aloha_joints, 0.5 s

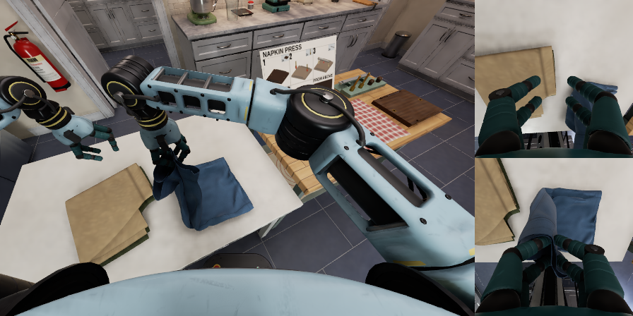R joints 95 -20 -85 61 -87 95 -34, 393 179 243, 0 0 -100, 43 -90 0, 0, tips 19 -9 128, 19 6 128, -19 8 128, -19 -9 129. L joints 77 84 -74 97 -84 85 -43, 457 435 202, 10 -14 -98, 57 -81 18, 38, tips 19 27 131, 19 -27 131, -19 -27 131, -19 27 131. Torso joints 702. Base. Head 0 54. Camera 128 -1 612, 58 0 -82, 0 -100 0
[1.341, 1.463, -1.295, 1.685, -1.471, 1.484, -0.744, 0.34, 0.019, 0.027, 0.131, 0.019, -0.027, 0.131, -0.019, -0.027, 0.131, -0.019, 0.027, 0.131, 1.667, -0.351, -1.488, 1.067, -1.521, 1.657, -0.589, 0.00, 0.019, -0.009, 0.128, 0.019, 0.006, 0.128, -0.019, 0.008, 0.128, -0.019, -0.009, 0.129, 0.702, 0.000, 0.000, 0.000, 0.000, 0.949]

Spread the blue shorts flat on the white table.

[1.341, 1.459, -1.295, 1.683, -1.472, 1.486, -0.742, 0.34, 0.019, 0.027, 0.131, 0.019, -0.027, 0.131, -0.019, -0.027, 0.131, -0.019, 0.027, 0.131, 1.666, -0.349, -1.488, 1.067, -1.521, 1.658, -0.593, 0.00, 0.019, 0.009, 0.118, 0.019, -0.021, 0.109, -0.019, -0.022, 0.108, -0.019, 0.022, 0.109, 0.703, -0.001, 0.001, 0.000, -0.002, 0.948]
